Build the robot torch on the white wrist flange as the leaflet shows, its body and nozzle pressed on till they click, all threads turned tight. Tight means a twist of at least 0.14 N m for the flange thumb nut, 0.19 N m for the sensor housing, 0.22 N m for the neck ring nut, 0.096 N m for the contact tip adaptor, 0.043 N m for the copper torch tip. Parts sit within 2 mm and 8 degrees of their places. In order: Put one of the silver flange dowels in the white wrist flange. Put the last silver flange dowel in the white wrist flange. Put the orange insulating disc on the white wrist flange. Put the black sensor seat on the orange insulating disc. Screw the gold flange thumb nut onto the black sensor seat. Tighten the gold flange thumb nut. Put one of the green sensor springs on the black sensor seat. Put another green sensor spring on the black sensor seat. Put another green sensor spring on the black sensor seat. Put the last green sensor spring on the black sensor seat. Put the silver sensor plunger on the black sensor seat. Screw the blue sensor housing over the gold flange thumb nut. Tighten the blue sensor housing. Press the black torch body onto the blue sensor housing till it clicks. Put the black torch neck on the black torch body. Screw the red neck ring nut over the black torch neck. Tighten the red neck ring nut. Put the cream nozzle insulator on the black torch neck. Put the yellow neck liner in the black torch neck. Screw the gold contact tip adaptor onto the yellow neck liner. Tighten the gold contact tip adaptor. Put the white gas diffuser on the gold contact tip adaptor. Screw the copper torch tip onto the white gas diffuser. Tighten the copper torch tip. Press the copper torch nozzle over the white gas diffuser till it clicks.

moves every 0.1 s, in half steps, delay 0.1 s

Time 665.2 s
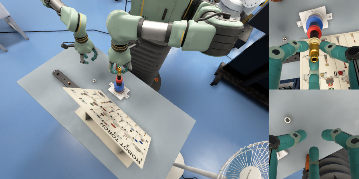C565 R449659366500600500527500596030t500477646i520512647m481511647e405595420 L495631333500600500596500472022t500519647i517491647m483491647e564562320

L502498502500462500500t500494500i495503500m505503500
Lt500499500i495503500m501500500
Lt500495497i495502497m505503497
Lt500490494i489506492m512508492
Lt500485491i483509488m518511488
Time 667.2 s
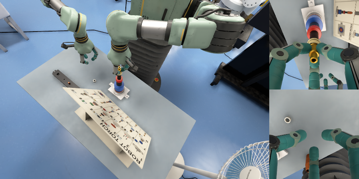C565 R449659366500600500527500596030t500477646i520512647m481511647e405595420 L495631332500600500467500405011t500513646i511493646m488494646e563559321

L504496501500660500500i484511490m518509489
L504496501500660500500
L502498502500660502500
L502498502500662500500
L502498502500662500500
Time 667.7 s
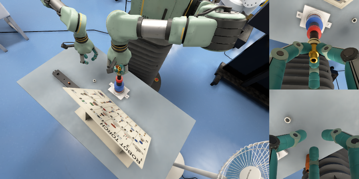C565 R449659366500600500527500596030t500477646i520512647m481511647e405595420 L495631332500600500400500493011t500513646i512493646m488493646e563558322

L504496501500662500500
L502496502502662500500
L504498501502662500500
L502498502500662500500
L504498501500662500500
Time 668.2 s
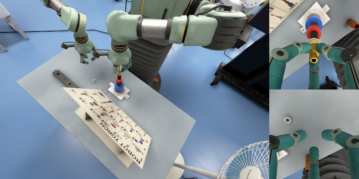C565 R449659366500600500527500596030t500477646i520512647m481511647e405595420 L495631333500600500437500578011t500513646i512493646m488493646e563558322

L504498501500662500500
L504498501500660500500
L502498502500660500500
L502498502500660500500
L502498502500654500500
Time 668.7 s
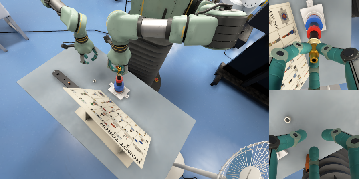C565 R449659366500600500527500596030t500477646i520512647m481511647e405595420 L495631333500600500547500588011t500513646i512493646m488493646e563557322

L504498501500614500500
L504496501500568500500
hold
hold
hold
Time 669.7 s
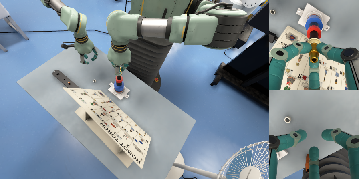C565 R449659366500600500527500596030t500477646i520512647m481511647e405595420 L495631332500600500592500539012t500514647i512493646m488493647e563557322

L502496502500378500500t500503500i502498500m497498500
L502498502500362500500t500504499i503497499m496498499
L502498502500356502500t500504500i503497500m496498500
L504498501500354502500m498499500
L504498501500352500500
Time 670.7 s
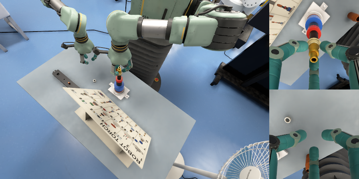C565 R449659366500600500527500596030t500477646i520512647m481511647e405595420 L495631333500600500451500587024t500520647i517490646m483490646e563558322

L502496502500352500500
L504496501500352500500
L504498501500352500500
L504498501500352500500
L502498502500352500500
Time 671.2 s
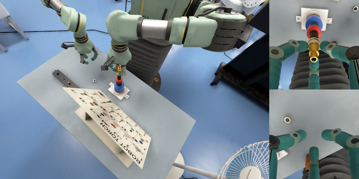C565 R449659366500600500527500596030t500477646i520512647m481511647e405595420 L495631333500600500400500498024t500520647i517490646m483490646e563559321

L502498502500358500500t500495500i497502500m503502500
L502498500498390500500i496502500m504502500
L502498500498428500500t500495500m504502500
L502498502500462500500t500495500i496502500m504502500
L502498502500484500500t500495500i496502500m504503500
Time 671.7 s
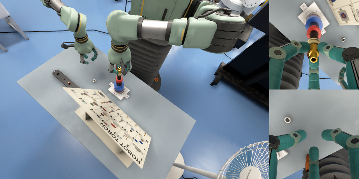C565 R449659366500600500527500596030t500477646i520512647m481511647e405595420 L495631332500600500429500430016t500515647i514492646m486492647e563559321

Lt500499500i498501500m500501500
L504498501t500493496i492505495m508505495
Lt500486492i483510489m517510489
Lt500481488i478513484m523513484
L504496501500506500500t500482490i479512486
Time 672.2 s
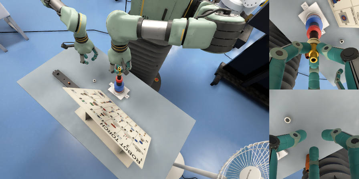C565 R449659366500600500527500596030t500477646i520512647m481511647e405595420 L495631332500600500432500427011t500513646i512493646m488493646e563560321

L502496502500542500500
L502496502500584500500m521513486
L502496502500620500500t500484491
L502496502500638500500
L502496502500644502500
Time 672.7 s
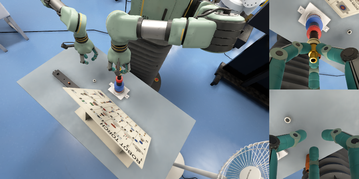C565 R449659366500600500527500596030t500477646i520512647m481511647e405595420 L495631332500600500408500461011t500512646i512493646m488493646e563559321

L502496502500640502500
L502496502500614500500
L504496501500584500500
L502496502500560500500
L502496500500546500500
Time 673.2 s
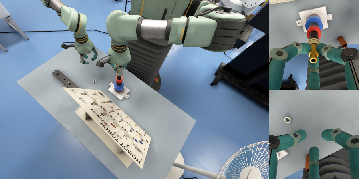C565 R449659366500600500527500596030t500477646i520512647m481511647e405595420 L495631332500600500407500537011t500512646i512492646m488493646e563559321

L502496500500542500500
L502496502500540500500i481514486m522511485
L502496502500540500500
L502496502500540500500m524509485
L502496502500540502500
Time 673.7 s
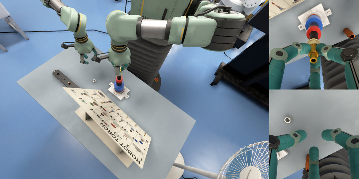C565 R449659366500600500527500596030t500477646i520512647m481511647e405595420 L495631332500600500421500561011t500512646i511492646m487495646e563558322

L504496501500540502500
L504496501500538502500
L504496501500538500500i482516486m525506485
L502496502500540500500
L502496502500540500500
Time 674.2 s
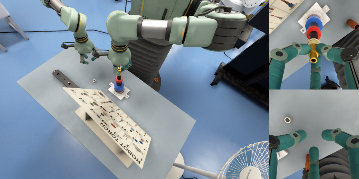C565 R449659366500600500527500596030t500477646i520512647m481511647e405595420 L495631332500600500439500579011t500512646i511491646m487496646e563558321

L502496502500540500500i483518486m526505485
L502496502500540500500
L502496502500540500500
L502496502500538500500i484519486m526504485
L502496502500532500500
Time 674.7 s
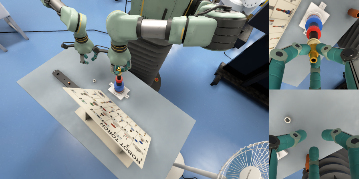C565 R449659366500600500527500596030t500477646i520512647m481511647e405595420 L495631333500600500462500593011t500512646i510491646m487495646e563558322

L504496501500524500500
L504496501500518500500t499484491i485520486m527503485
L502498502500494500500
hold
L502498502t499484491i485521486m527503485
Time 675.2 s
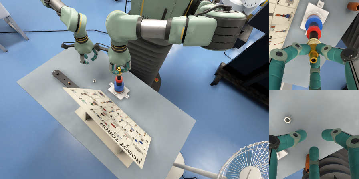C565 R449659366500600500527500596030t500477646i520512647m481511647e405595420 L495631333500600500474500596011t500512646i510491646m487495646e563558322

hold
hold
R508518483500498500500 Lt500492496i491509494m513504494
R513540464500496500500 L502496502t500499500i499500500m500501500
R521566441500494500500 Lt500501500i501499500m499500500
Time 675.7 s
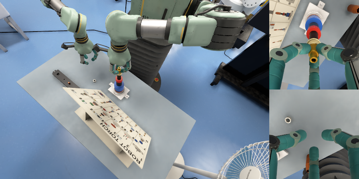C565 R450660365500600500527500596030t500477646i520512647m481511647e405596420 L494631333500600500468500595011t500513646i511492646m488494646e563558322

R525582426500492500500 L504492499i501500500
R526586422 L504474501t500501499i501500499m500499499
R525582428498494500500 L508452501t500502499i502499499m499499499
R521572443498494500500 L526432497500498500500t500513500i511495500m490493500
R517558458 L552428493500494500500t500515500i512495501m489492500
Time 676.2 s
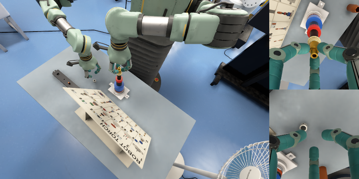C565 R453674352500600501523499597030t500477646i520512647m481511647e410604407 L495629332500600500469500595016t500515646i513490645m485493646e563556322

R513538474 L587452485500490500500t500511500m491494500
R508520487 L616486479500486500500t500504500m496497500
L636518474500484500500i502500500
L644536473500484500500
L644544473500484500500
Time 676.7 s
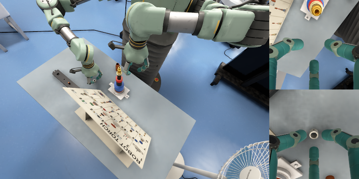C565 R455682347500600500521500598030t500477646i520512647m481511647e413609401 L510622329500600500463500593041t500528646i524485646m475486646e579552320

L644550475500484500500
L642552474500484500500
L638554476500484500500
L626554478500484500500
L612552479500486498500
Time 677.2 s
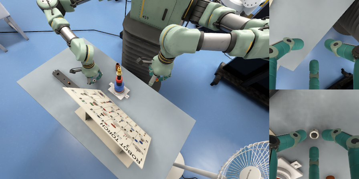C565 R455682347500600500521500598030t500477646i520512647m481511647e413609402 L539632323499600500452500588041t500528646i525486646m475486646e606558317

L589548484500488498500
L569542489502490498500
L544528494
hold
L508504501
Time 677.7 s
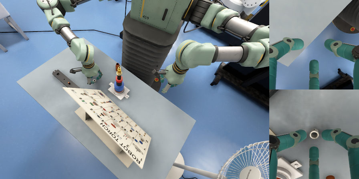C565 R455682347500600500521500598030t500477646i520512647m481511647e413609402 L554641320500600501446499584041t500528646i525486646m475486646e622565318

hold
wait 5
L498498502
hold
hold
hold
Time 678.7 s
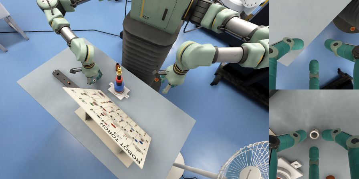C565 R455682347500600500521500598030t500477646i520512647m481511647e413609402 L555641320500600501446499584041t500528646i525486646m475486646e623565318

hold
R500510502
R500520502
R500528502
R500528502
R500520502
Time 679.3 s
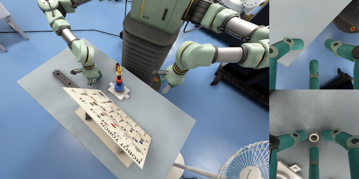C565 R455685347500600500521500598030t500477646i520512647m481511647e413610402 L555641320500600501446499584041t500528646i525486646m475486646e623565318

hold
hold
Rt500503500i496498500m504498500
Rt500504500
Ri496497500m505498500
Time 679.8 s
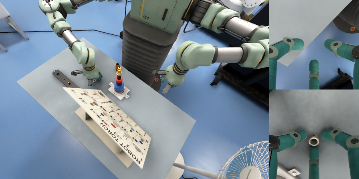C565 R455687347500600500521500598027t500478646i519511647m482510647e414612402 L555641320500600501446499584041t500528646i525486646m475486646e623565318

Rt500504501i496497500m505497500
Rt500504501i496497500m504497500
Rt500504500i496498500m504497500
Rt500506500i495498500m505497500
Rt500503498i497498498m503498498
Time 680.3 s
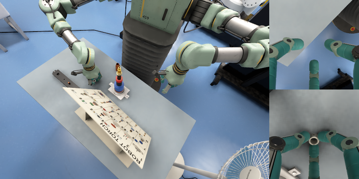C565 R455687347500600500521500598016t500483647i514508647m487507647e414612402 L555641320500600501446499584041t500528646i525486646m475486646e623565318

Rt500506497i493496496m507496496
Rt500507496i491494494m509495494
hold
Ri492495496
Rm507496496
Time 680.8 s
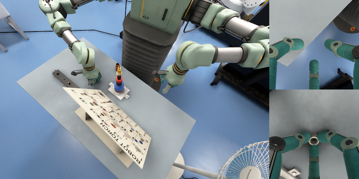C565 R455687347500600500521500598013t500484647i513507646m488507646e414612402 L555641320500600501446499584041t500528646i525486646m475486646e623565318

hold
hold
R502474502
R502448504
R507410505500498500500
R511384509
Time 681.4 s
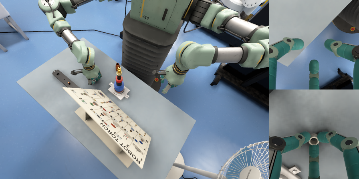C565 R455685347500600500521500598013t500484647i513508646m488507646e413611402 L555641320500600501446499584041t500528646i525486646m475486646e623565318

R521362507
R531354506
R542352501
R554354495
R563356488500498502500
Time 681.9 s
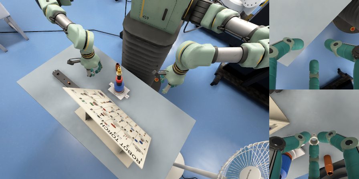C565 R459661347500600499520500598013t500484647i513508646m488507646e413597400 L555641320500600501446500584041t500528646i525486646m475486646e623565318

R574362482
R581368475i493494496
R591376470
R598384463
R602396459502498498500
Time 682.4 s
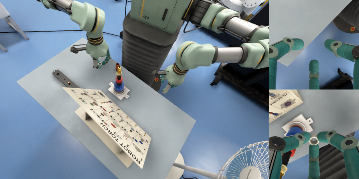C565 R471637344499600499520501598013t500484647i513507646m488507646e420581390 L555641320500600501446499584041t500528646i525486646m475486646e623565318

R603416454
R597440455
R578476464
R555506475
R531518488498500500500
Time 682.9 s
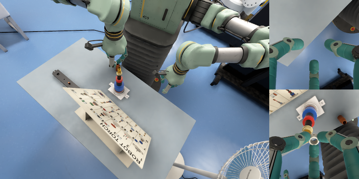C565 R491620334500600500519500598013t500484647i513507646m488507646e436570376 L555641319500600501446499584041t500528646i525486646m475486646e623565318

hold
hold
hold
hold
hold
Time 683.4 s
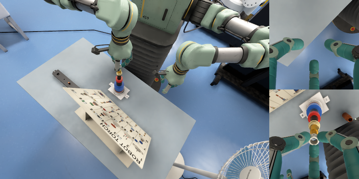C565 R495622333500600500519500598013t500484647i513507646m488507646e439572373 L555641320500600501446499584041t500528646i525486646m475486646e623565318

hold
R496500502
hold
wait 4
R501502504
R501504506
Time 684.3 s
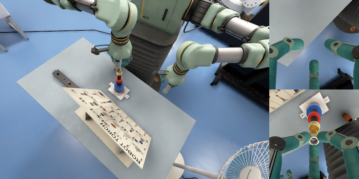C565 R495623333500600500519500598013t500484647i513507646m488507646e438572373 L555641320500600501446499584041t500528646i525486646m475486646e623565318

R501508506
R499510504
R498510502
R498510502
R500510502
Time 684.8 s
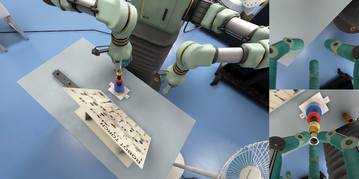C565 R495624333500600500519500598013t500484647i513507646m488507646e438573373 L555641320500600501446499584041t500528646i525486646m475486646e623565318

R501508504i492494495m506496497
R501508504
R499506504
R499506504
R498504502
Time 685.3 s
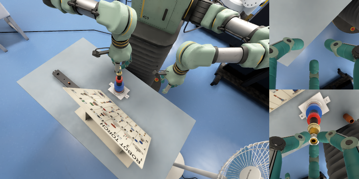C565 R495627333500600500519500598013t500484647i513507646m488507646e438575373 L555641320500600501446499584041t500528646i525486646m475486646e623565318

hold
R500502502
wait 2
Rt500504498i496497498m504498498
Rt500499500i499500500m501500500
Rt500498500i501501500m499501500
Rt500497500i502501500m497501500
Rt500496500i503502500m496502500
